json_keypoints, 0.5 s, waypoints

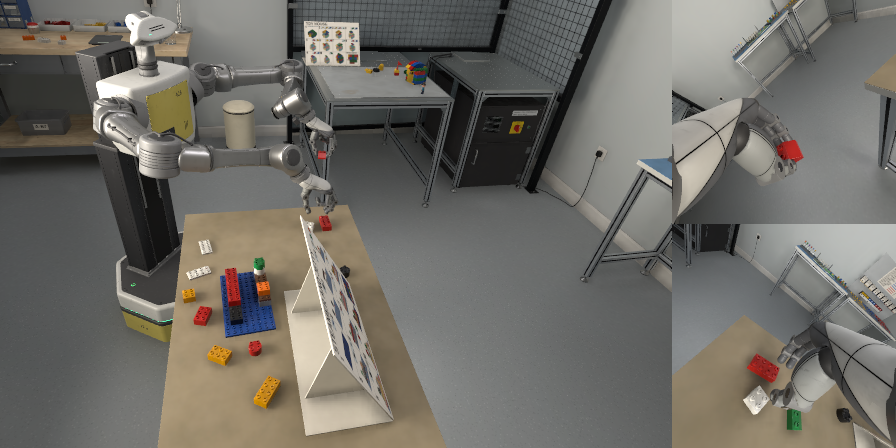R 758 -98 83, 0 -1 -100, 83 56 -1, 43, tips 14 21 134, 25 80 135, 6 80 135, -11 43 71. L 625 254 97, 0 0 -100, -92 -39 0, 25, tips 15 -29 133, 26 -70 135, 7 -70 135, -11 -47 60. Base. Camera 1192 -1178 884, -26 76 -59, 93 37 7
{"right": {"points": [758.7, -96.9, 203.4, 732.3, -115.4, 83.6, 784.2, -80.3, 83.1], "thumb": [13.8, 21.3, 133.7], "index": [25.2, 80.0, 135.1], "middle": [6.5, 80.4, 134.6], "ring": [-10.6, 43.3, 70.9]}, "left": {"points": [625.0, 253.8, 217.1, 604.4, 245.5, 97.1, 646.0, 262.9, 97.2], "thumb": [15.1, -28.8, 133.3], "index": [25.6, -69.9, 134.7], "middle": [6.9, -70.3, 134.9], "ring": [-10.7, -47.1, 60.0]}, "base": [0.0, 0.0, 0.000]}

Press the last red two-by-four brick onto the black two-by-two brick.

{"right": {"points": [761.3, -74.8, 177.7, 735.6, -93.1, 57.7, 787.4, -58.0, 57.6], "thumb": [13.5, 20.9, 133.7], "index": [25.2, 79.8, 135.1], "middle": [6.4, 80.2, 134.6], "ring": [-10.6, 43.9, 70.4]}, "left": {"points": [624.8, 253.6, 217.3, 611.2, 248.2, 97.3, 638.8, 259.7, 97.4], "thumb": [9.1, -69.8, 115.3], "index": [22.5, -48.5, 126.6], "middle": [6.0, -52.0, 126.6], "ring": [-10.7, -46.4, 60.3]}, "base": [0.1, 0.0, 0.001]}
